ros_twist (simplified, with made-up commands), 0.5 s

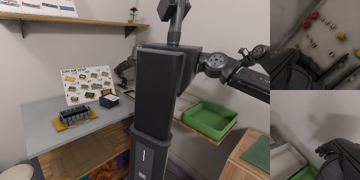R 324 -267 360, -11 51 -85, 98 18 -2, 81, tips 13 -10 103, 18 89 104, 3 90 105, -11 90 102, -24 88 86. L 438 623 20, -16 10 -98, -95 27 18, 11, tips 13 -27 105, 20 -51 106, 5 -51 105, -8 -34 55, -18 -34 49. Base. Camera -662 -246 578, 77 50 -40, 56 -83 4

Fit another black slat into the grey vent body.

right_twist: {linear: {x: 0.000, y: 0.000, z: 0.000}, angular: {x: 0.00, y: 0.00, z: 0.00}}
right_gripper: {position: 0.081}
right_thumb: {thumb_x: 0.000, thumb_y: 0.000, thumb_z: 0.000}
right_index: {index_x: 0.000, index_y: 0.000, index_z: 0.000}
right_middle: {middle_x: 0.000, middle_y: 0.000, middle_z: 0.000}
right_ring: {ring_x: 0.000, ring_y: 0.000, ring_z: 0.000}
right_little: {little_x: 0.000, little_y: 0.000, little_z: 0.000}
left_twist: {linear: {x: 0.000, y: 0.000, z: 0.000}, angular: {x: 0.00, y: 0.00, z: 0.00}}
left_gripper: {position: 0.000}
left_thumb: {thumb_x: 0.000, thumb_y: -0.012, thumb_z: 0.000}
left_index: {index_x: 0.000, index_y: 0.019, index_z: -0.001}
left_middle: {middle_x: 0.000, middle_y: 0.009, middle_z: 0.000}
left_ring: {ring_x: 0.000, ring_y: 0.000, ring_z: 0.000}
left_little: {little_x: 0.002, little_y: 0.002, little_z: 0.002}
cmd_vel: {linear: {x: 0.000, y: 0.000}, angular: {z: 0.000}}
